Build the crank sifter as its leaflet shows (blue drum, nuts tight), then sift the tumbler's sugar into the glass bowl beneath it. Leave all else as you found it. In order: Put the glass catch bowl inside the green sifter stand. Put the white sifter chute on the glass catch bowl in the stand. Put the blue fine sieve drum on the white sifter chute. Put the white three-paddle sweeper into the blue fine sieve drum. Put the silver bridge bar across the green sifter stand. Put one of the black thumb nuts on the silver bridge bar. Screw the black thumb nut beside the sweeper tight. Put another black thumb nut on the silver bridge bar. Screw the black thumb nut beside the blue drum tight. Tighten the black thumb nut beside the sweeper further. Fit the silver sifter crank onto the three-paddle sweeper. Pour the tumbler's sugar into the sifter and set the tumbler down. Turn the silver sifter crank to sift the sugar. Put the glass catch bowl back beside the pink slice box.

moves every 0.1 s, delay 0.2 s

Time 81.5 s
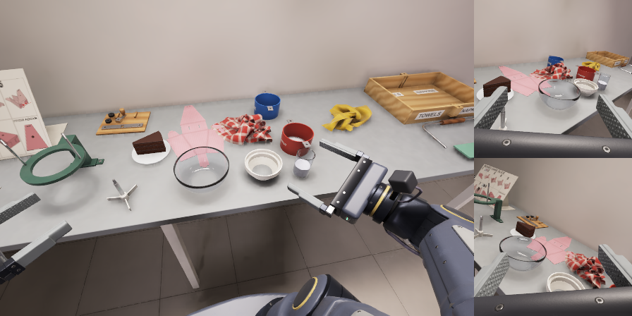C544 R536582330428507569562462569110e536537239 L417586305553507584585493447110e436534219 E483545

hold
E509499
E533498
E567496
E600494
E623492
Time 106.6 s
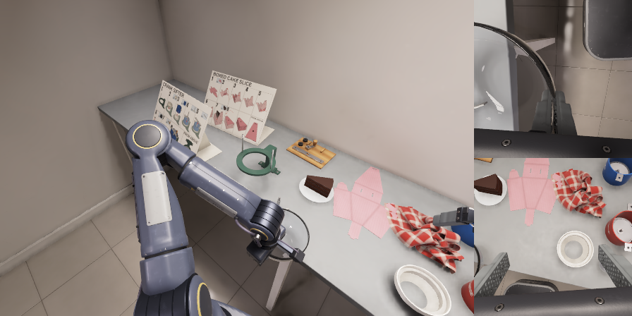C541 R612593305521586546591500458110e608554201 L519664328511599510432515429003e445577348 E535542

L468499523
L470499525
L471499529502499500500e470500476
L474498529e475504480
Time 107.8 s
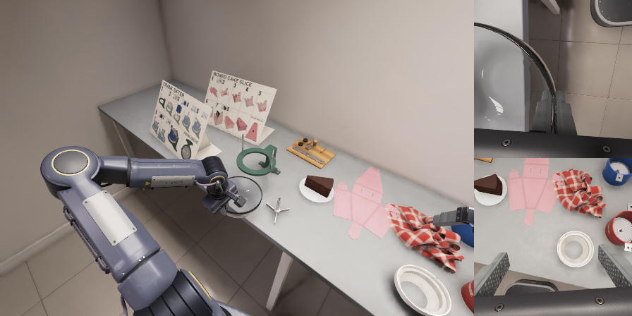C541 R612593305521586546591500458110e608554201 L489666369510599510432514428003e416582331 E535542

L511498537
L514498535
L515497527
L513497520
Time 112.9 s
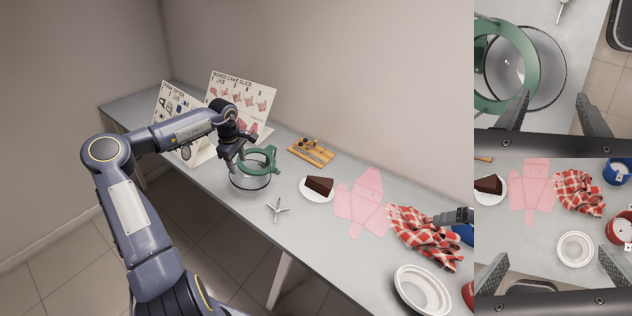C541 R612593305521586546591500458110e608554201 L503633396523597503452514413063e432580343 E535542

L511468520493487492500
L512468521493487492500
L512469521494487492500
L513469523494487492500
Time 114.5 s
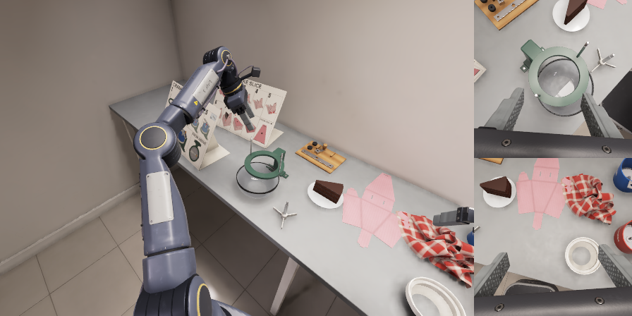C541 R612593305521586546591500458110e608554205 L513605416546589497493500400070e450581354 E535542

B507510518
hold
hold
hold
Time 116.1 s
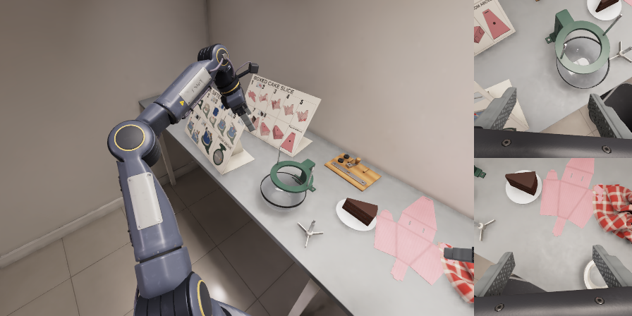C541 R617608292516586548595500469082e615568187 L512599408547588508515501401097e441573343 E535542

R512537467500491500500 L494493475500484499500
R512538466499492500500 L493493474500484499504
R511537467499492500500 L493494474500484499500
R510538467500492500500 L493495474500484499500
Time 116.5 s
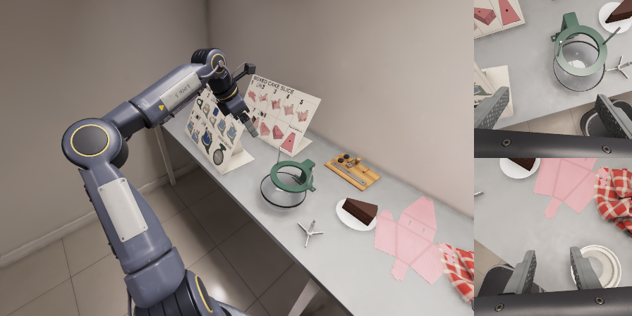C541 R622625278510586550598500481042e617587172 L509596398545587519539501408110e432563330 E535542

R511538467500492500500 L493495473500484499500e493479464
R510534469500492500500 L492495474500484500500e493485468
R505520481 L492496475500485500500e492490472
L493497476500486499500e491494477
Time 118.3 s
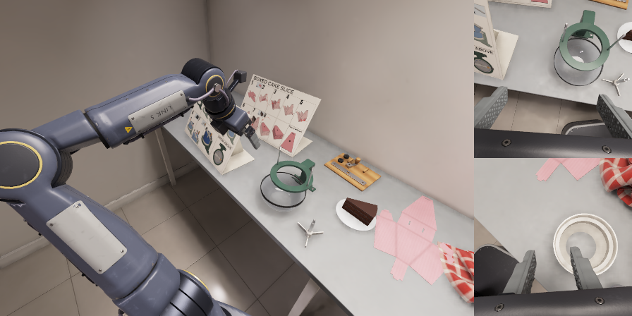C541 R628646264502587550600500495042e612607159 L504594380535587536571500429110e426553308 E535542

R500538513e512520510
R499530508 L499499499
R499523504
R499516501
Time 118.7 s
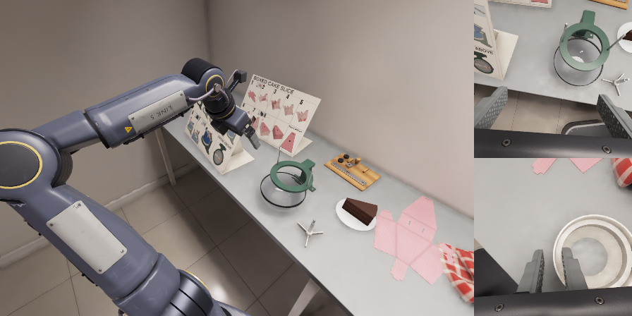C541 R628662270502587550600500495022e616614163 L504594380535587536571501429110e426553307 E535542

R499511500
R499509499
R499507499
R500504499
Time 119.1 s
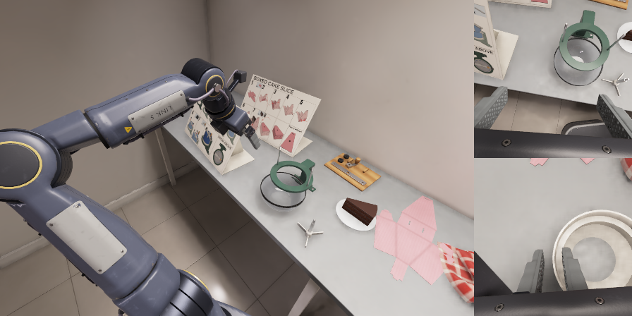C541 R628668271502586550600500495022e617617163 L504594380535587536571500429110e426553308 E535542

hold
R499499500
hold
R499499500500500500478
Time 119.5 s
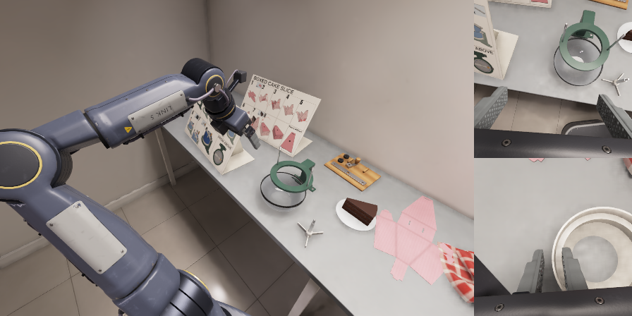C541 R628669270502587550600500495022e617618163 L504594380535587536571500429110e426553308 E535542

hold
hold
hold
hold
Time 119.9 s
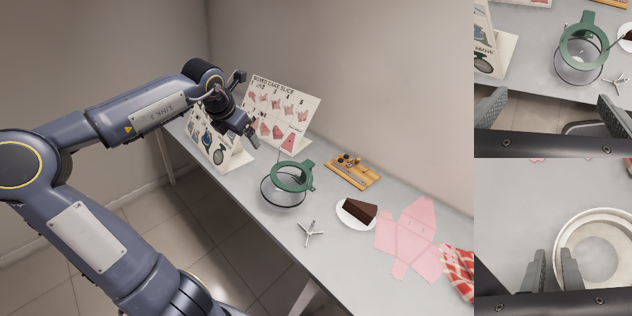C541 R627669271502587550600500495005e617618164 L504594380535587536571500429110e426553308 E535542

hold
R500498499
R499493500
R499485501
R498475502e502489502
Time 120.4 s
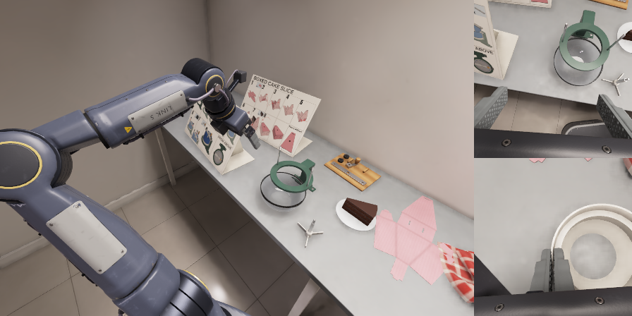C541 R628668271502587550600500495003e617617164 L504594380535587536571500429110e426553308 E535542

R496467504500499500500
R491461512
R485458522
R480460530500499499500
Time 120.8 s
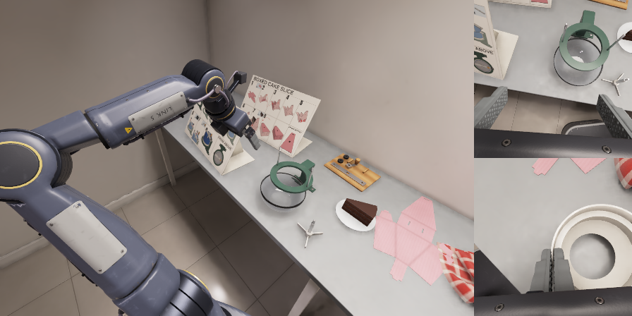C541 R626658272502587550600500495003e619610166 L504594380535587536571501429110e425553308 E535542

R478466533e519475535
R476470537501499500500
R475473538
R473474539501498500500
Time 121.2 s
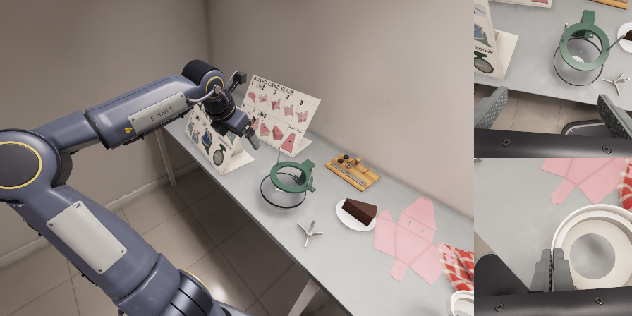C541 R618641285502587550600500496003e627597181 L504594380535587536571500430110e426553307 E535542

R472476540
R473478540
R473479540500499500500e504480552
R473481540e501484552
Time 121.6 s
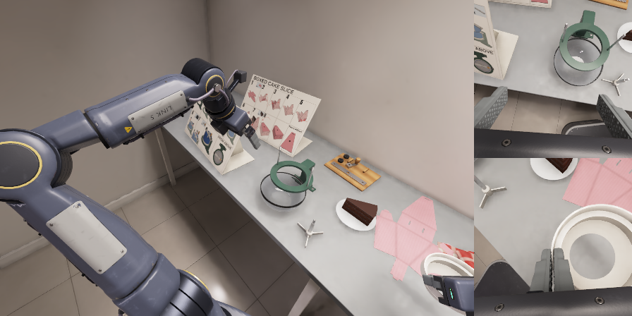C541 R606631303501586550600500498003e631584202 L504594380535587536571501430110e426553307 E535542

R472482541e497485552
R472482541501499500500e494487552
R472483542e492490552
R473485541e489493551
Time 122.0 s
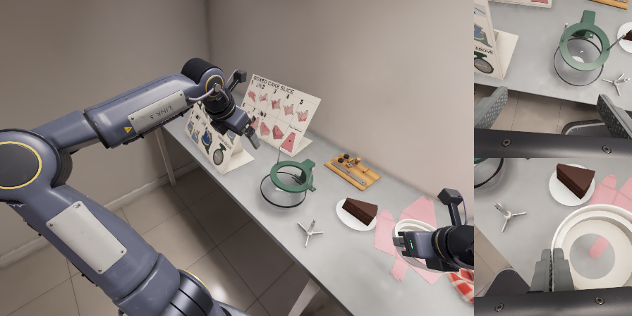C541 R595622321500587550600500499003e630578225 L504593380535587536571501430110e426553307 E535542

R472485542501499499500
R472486542
R472487542500499500500
R472488542
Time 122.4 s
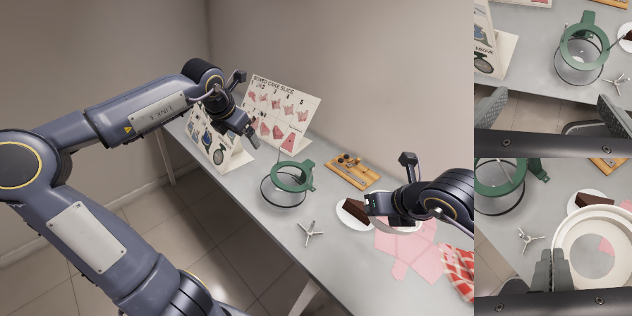C541 R582616340500587550600500501003e623575247 L504594380535587536571501430110e426553307 E535542

R472489542501499500500e475504546
R472489542e472506544
R472490542501499500500
R472491543
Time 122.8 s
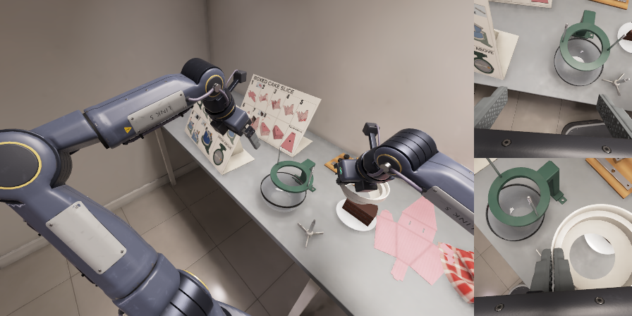C541 R570611358499587550600500502003e612576267 L504594380535587536571500430110e426553307 E535542

R473493543501499499500
R472494544
R472497543501499500500
R473503542
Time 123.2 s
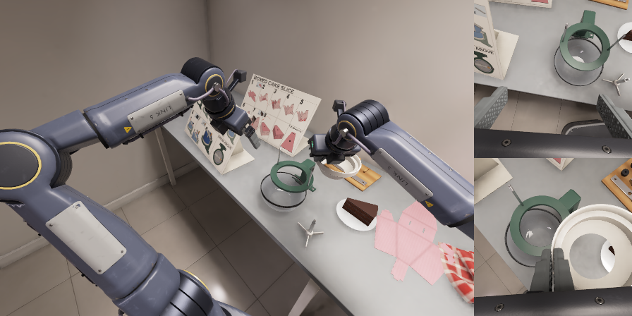C541 R558608378498587550600500504003e594578285 L504593380535587536571500430110e426553307 E535542

R477509536501499500500
R487507521
R497502506
hold
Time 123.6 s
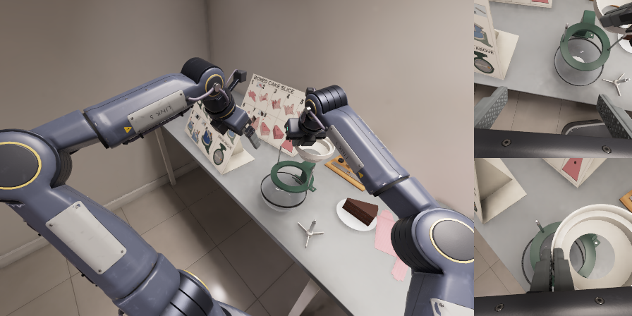C541 R546610394497587549600500505003e574583295 L504593380535587536571500430110e426553306 E535542

hold
hold
hold
R501499498
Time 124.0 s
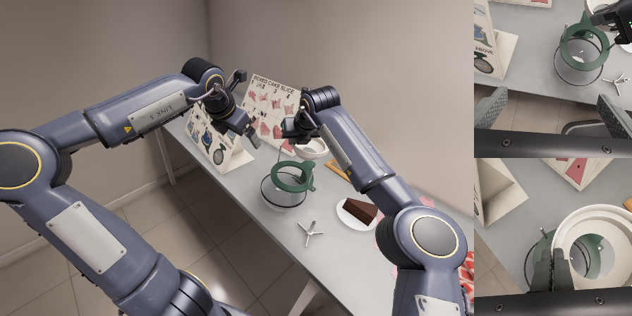C541 R546610395497586550600500505003e574583296 L504593380535587536571500429110e426553307 E535542

hold
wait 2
R484507495500500498500
R470516492500500497500
R475527493
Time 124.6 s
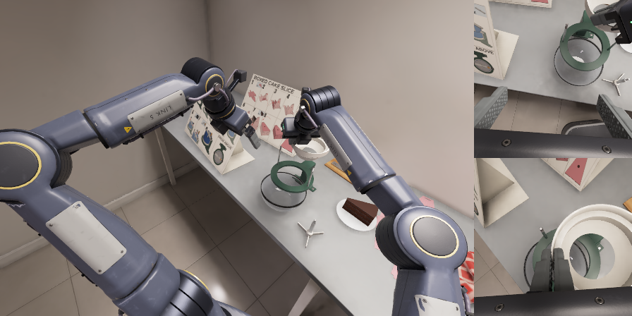C541 R546611395498587550600500505003e573583296 L504593380535587536571500429110e426553307 E535542

R490537496
R499544498
R500542498
R500534498
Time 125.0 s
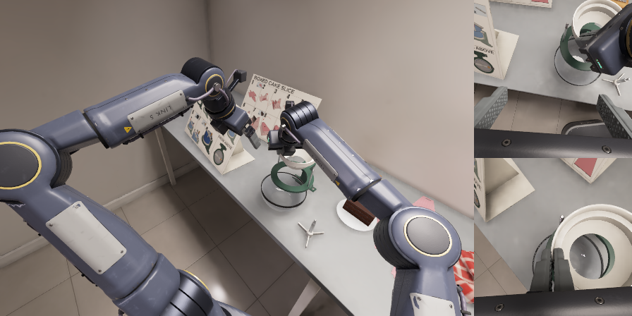C541 R538625394500587550600497505003e577588297 L504593380535587535571500429110e426553307 E535542

R500527498
R500517498
R501510498
R501504498
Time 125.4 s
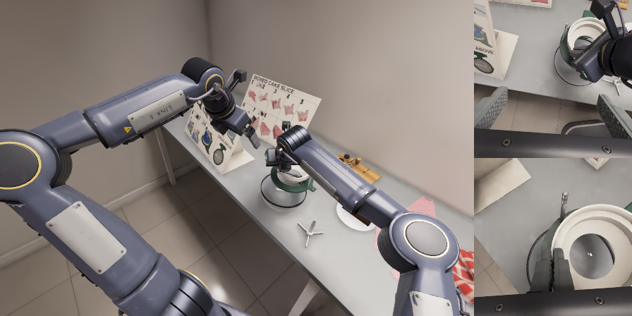C541 R537639394500587550600498505003e579593298 L504593380535587536571500429110e426553307 E535542

hold
hold
hold
hold
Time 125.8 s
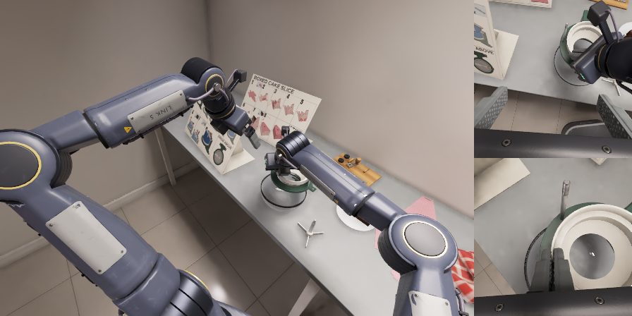C541 R537641393500587550600498505003e580593298 L504593380535587536571500429110e426553307 E535542

hold
R500498499
hold
R500498498
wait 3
R500501499
R500502499
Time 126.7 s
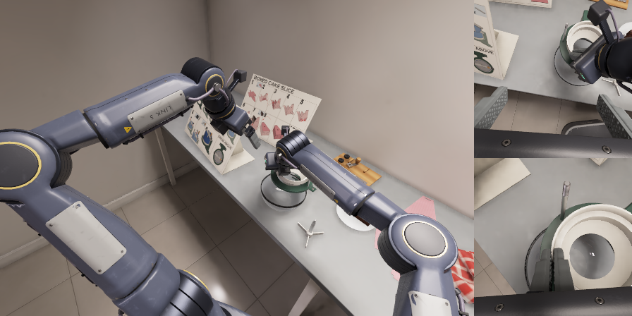C541 R537641393500587550600498505003e580593298 L504593380535587536571500429110e426553307 E535542

R500504499501500499500
R500504499
R500504499500500500500
R500504498
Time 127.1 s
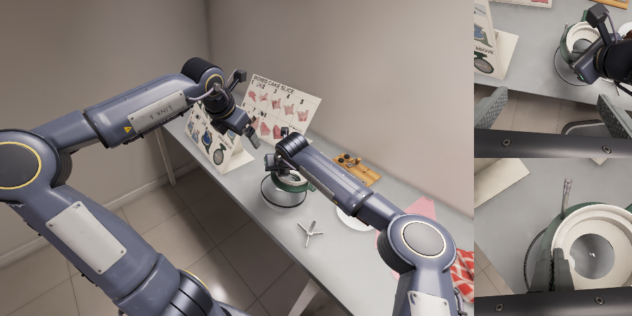C541 R537643394500586551600497505003e580594298 L504593380535587536571500429110e426553307 E535542

R500505498
R501505498
R501505499
R500504499
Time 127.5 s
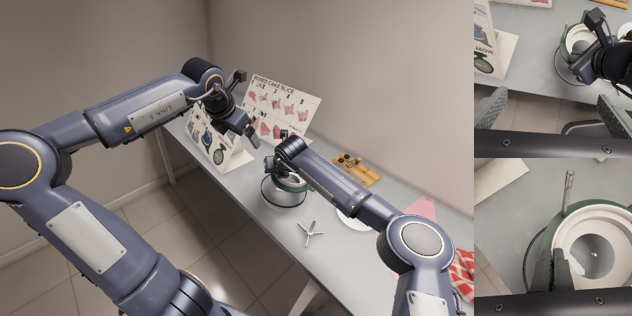C541 R537645394500586550600497505003e580595298 L504593380535587536571500429110e426553307 E535542

R500499499500500500500
hold
hold
hold
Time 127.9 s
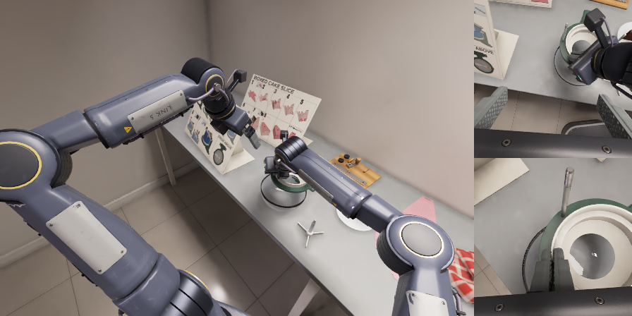C541 R537645394500586550600497505003e580595298 L504594380535587535571500429110e426553307 E535542

hold
hold
R500499498500500500514
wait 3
R500498498
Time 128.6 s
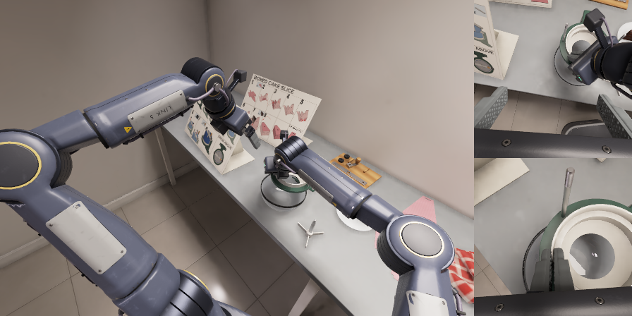C541 R537645394500586550600497505014e580595298 L504593380535587536571500429110e426553307 E535542

R500484498
R500466499
R501454499
R501455498500500500515
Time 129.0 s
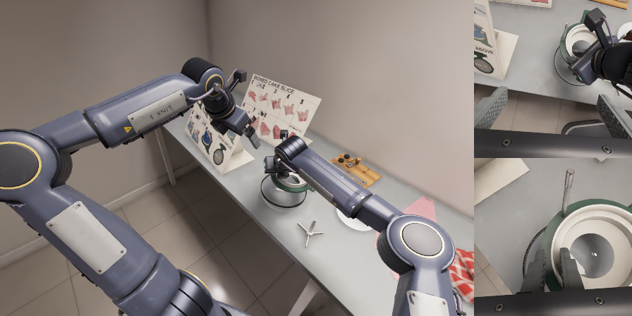C541 R537641394500586550600497505017e579592297 L504593380535587535571500429110e426553306 E535542

R503455497
R506457496500500500540
R515461492500500500540
R525465487500500500540
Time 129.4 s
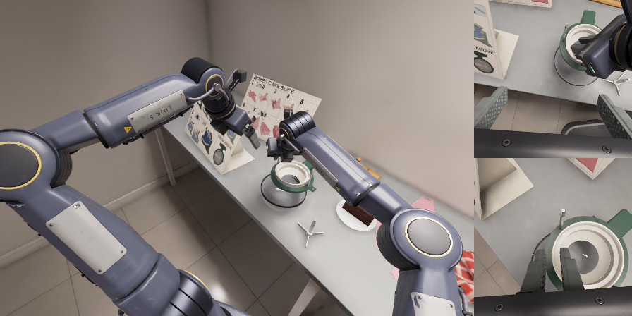C541 R538621393500586550600497505017e575584296 L504593380535587535571500429110e426553307 E535542

R532470484500500500540
R533473484500500500527
R521483488
R508493494
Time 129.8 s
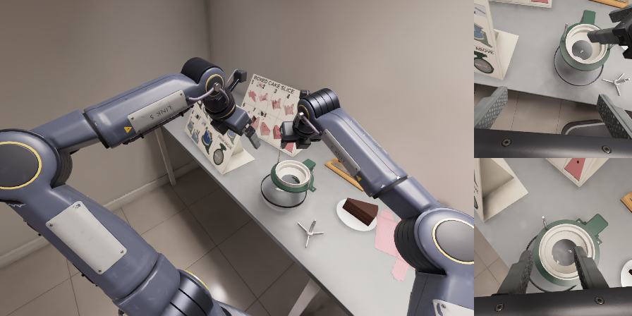C541 R549607389500586550600497505057e583578290 L504593380535587536571500429110e426553307 E535542

R501499498
hold
hold
hold
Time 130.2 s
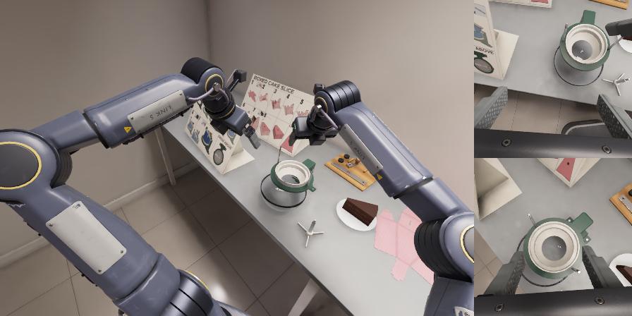C541 R553604387500586550600497505071e584577289 L504593380535587535571500429110e426553307 E535542

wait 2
B495498497
B484494492
B471490485
B459486479
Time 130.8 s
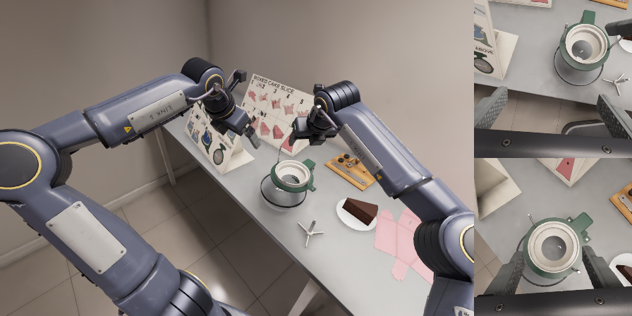C541 R552605386500587550600497505071e584577286 L504594379535587535571500429110e425553304 E535542

B451483474
B445481471
B443481470
B443481470
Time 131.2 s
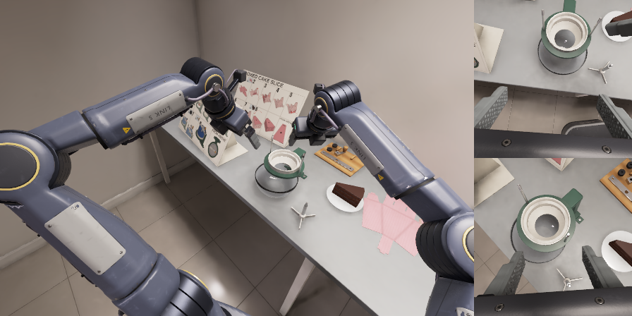C541 R552604386500586550600497505071e584577285 L504593379535587536571500429110e426553304 E535542

B449483473
B454484475
B465488481
B478492488
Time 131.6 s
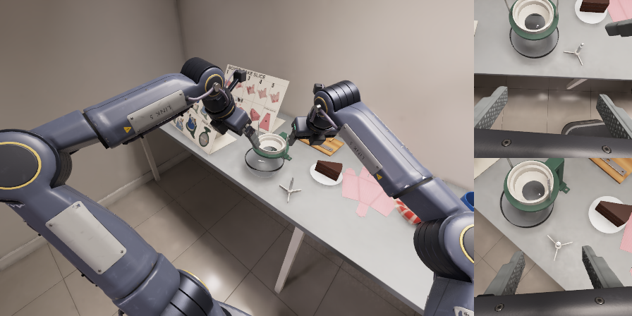C541 R553604387500586550600497505071e584577287 L504593380535587536571500430110e426553306 E535542

hold
B504498498
B514496496
B524494493
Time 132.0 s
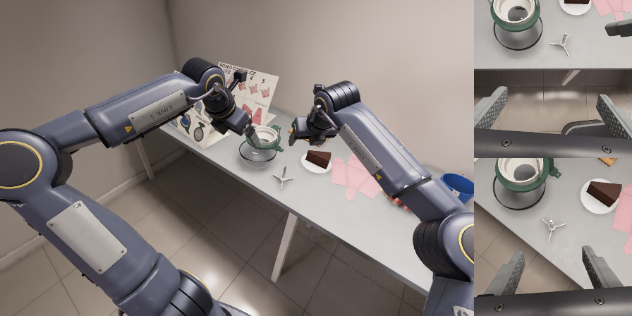C541 R553604387500586550600497505071e585577291 L504593380535587536571501430110e427553308 E535542

B533491491
B541488488
B549486486
B555485484
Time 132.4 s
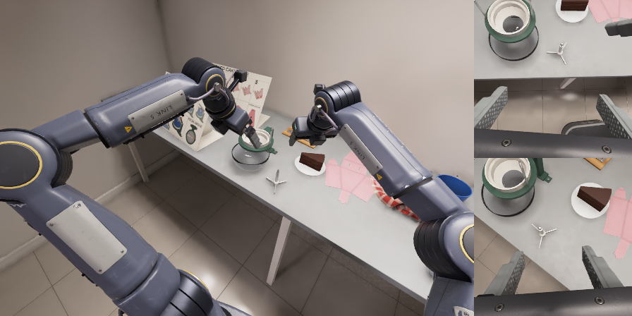C541 R553604387500586550600497505071e587577291 L505593380535587536571500429110e429553309 E535542

B561484482
B564482481
B565482481
B565482481
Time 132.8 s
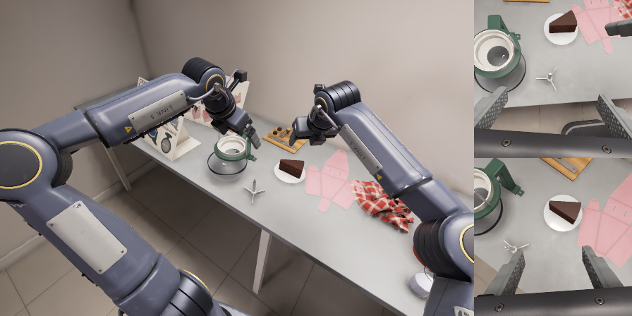C541 R553604387500586550600497505071e587577291 L504593380535587536571500429110e430553310 E535542

B564482481
B561483482
B559484483
B551486485
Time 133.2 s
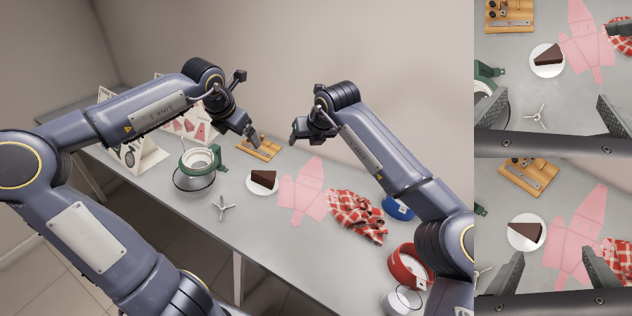C541 R553604387500587550600497505071e587577291 L504593380535587536571500429110e429553309 E535542

B544488487
B536490490
B529492492
B518495494
